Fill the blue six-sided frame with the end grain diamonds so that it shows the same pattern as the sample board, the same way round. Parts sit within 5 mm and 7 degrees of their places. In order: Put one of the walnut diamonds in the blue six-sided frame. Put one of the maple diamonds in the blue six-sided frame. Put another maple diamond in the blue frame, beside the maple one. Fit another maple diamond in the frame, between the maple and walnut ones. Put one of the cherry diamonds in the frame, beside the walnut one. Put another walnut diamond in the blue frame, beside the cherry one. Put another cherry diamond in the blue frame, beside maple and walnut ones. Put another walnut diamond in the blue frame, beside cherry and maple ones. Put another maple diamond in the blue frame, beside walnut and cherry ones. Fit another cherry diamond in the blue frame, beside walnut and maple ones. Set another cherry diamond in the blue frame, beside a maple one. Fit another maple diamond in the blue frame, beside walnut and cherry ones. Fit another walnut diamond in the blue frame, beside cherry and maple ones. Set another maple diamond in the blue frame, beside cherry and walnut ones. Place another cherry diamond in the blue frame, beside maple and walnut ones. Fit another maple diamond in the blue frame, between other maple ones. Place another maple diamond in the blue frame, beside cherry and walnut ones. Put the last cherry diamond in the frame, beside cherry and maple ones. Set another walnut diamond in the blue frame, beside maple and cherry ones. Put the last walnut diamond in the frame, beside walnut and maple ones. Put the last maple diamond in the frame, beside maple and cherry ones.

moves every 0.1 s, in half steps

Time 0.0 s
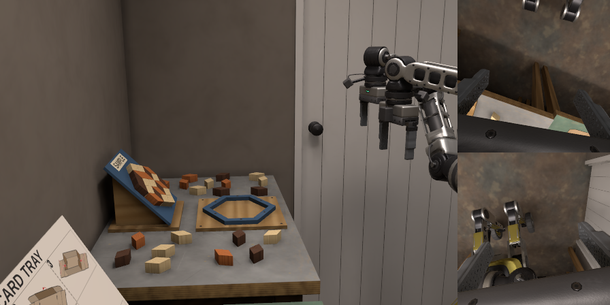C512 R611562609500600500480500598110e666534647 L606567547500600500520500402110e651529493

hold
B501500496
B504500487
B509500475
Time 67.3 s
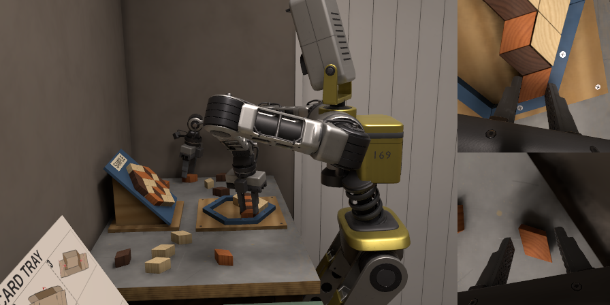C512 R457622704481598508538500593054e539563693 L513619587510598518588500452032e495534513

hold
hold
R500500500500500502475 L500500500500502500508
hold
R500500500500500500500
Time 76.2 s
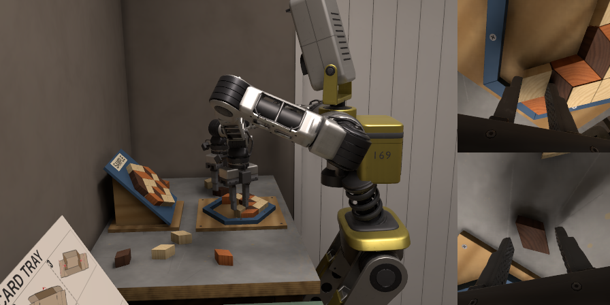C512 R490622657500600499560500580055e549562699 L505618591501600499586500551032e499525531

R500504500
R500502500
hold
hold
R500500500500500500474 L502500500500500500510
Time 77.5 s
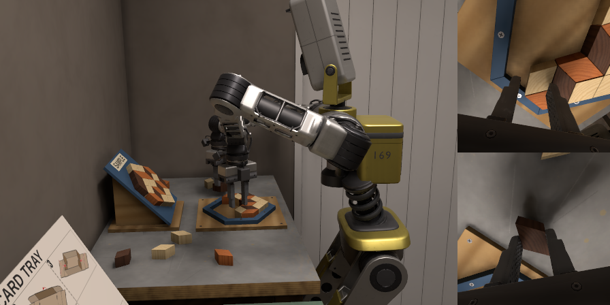C512 R491617656500600500560500580032e549561699 L503614589501600499586500552035e499524528

R504448481500506500500 L456474461502492500500
R506452464500510498500 L441484450500490500500
R508466447501516498500e468486487 L434492444500490500500
R513480433500520500500 L431498440500490500500
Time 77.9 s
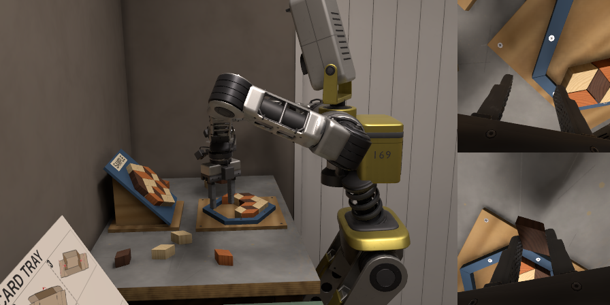C512 R492608647500600500568500574032e545558697 L490611578501600500582499558054e499523516

R516490427500520500500 L430502438500490500500
R515496423500520500500 L431506440500490500500
R513502423500522500500 L429508441500490502500
R515506425498522500500 L431512440500490502500
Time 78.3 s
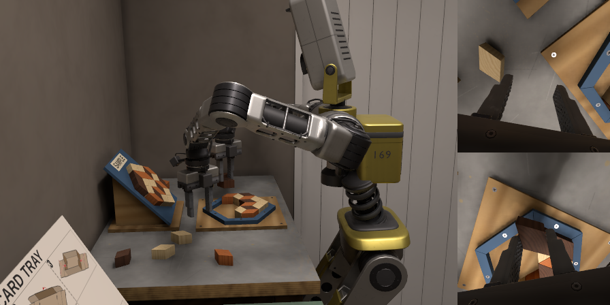C512 R495607630500600500579500562032e535558692 L474613565501600500577499564054e499527505

R515510431498520500500 L438514447500490500500
R511512442500518500500e459498466 L446512455498492500500
R507510459500512498500e472498476 L462510468499494502500e502508489
R504504474498506500500 L479506480500496502500e501500496
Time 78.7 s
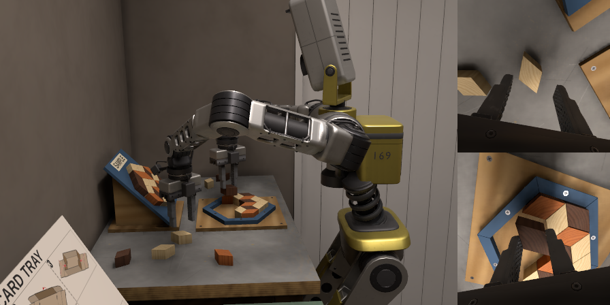C512 R497609619500600500585500552032e527559685 L464615556500600500573500568054e498531500

R504502489498504500500 L490502492
hold
hold
hold
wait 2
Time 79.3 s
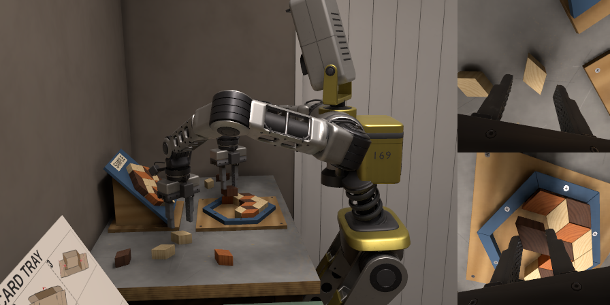C512 R498610618500600499586500551032e526559684 L463615555500600500573500568054e498531500

R499506502 L500502500
R499516502500498500500 L500508502
R499524502 L500516502
R500528502 L500522502
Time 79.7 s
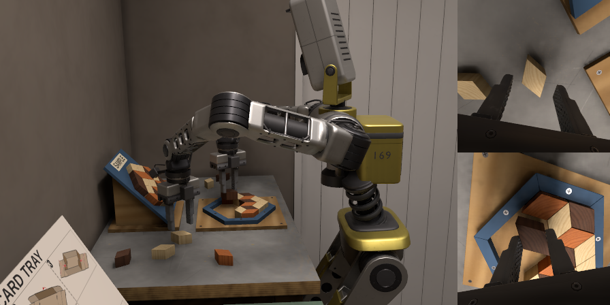C512 R497614618500600499585500552032e526561685 L463618556500600500573500568054e498532500

R500528502 L502524500
R503524503 L502524500
R503518505 L500518500
R502510508 L500510500
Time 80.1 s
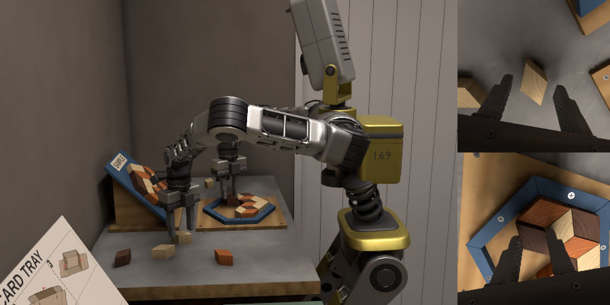C512 R498618619500600499585500552032e527563685 L463622556500600500573500568054e497534501

R501504506 L500504500
hold
hold
hold
R500500500500500500510 L500500500500500500475
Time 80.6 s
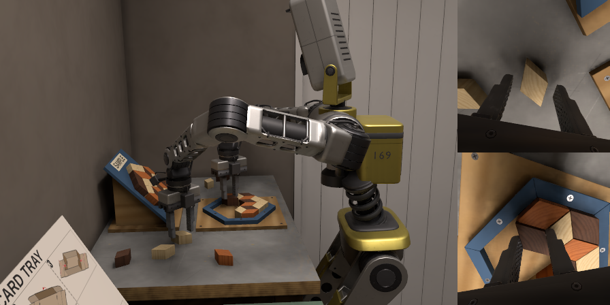C512 R498619620500600499585500552032e528563686 L463623556500600500573500568054e497535501

R500500500500500500503
hold
hold
R500496500 L500496500
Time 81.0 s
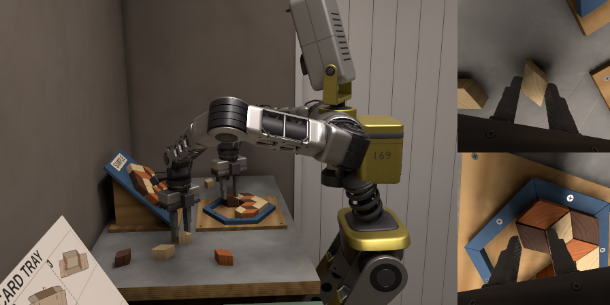C512 R498619620500600499585500552035e528563686 L463623556500600500573500568032e497535501

R498490500 L500488500
R493480506 L500472502498500500500
R487472513502498500500 L502456501
R477474524502496501519 L506450507500506500500
